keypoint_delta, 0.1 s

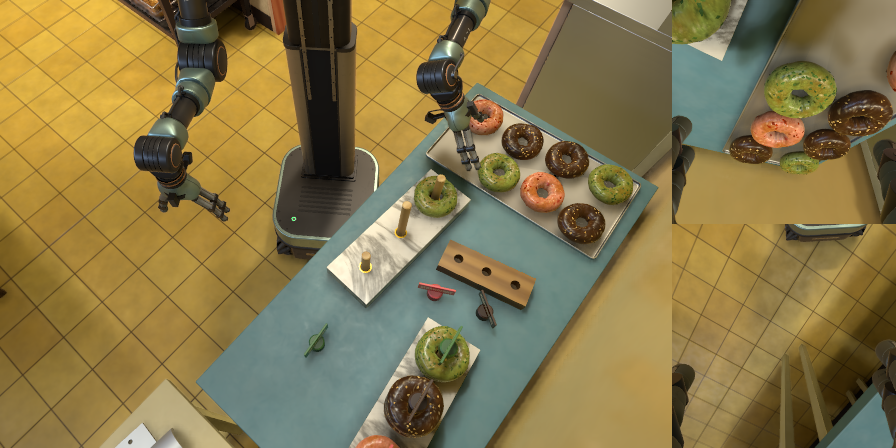R -366 1005 530, 0 100 0, 99 0 -10, 126, tips 0 -75 146, 12 74 147, -12 74 147. L 324 1011 719, 53 83 -14, 25 0 97, 126, tips 0 75 146, 12 -74 147, -12 -74 147. Base. Camera 1190, -3 90 44, 100 3 0

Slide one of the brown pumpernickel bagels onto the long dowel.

R500500500 L543524519479500520528500521t500500500i500500500m500500500 B500500500
